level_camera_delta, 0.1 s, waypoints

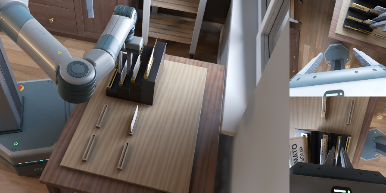R -36 924 927, 0 100 0, -97 0 23, 24. L -192 772 1144, 0 100 0, 19 0 -98, 128. Camera 1047, 4 76 65, 100 -5 0

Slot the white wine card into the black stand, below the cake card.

R500440490499500500500 L500499500500500500500
